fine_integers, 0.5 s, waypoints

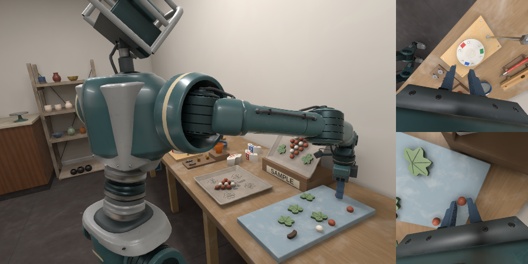R 566 -423 38, 1 0 -100, 99 10 1, 25. L 591 460 222, 1 -1 -100, 99 17 1, 30. Base. Camera -326 -569 528, 70 66 -27, 66 -75 -8
56566,-42287,3801,21029,23296,99,2493,59061,45983,22218,20166,23968,-4,2990,0,0,0

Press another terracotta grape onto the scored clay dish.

56584,-42301,3777,21023,23284,112,1609,59062,45990,22214,20164,23970,-4,2990,6,10,0
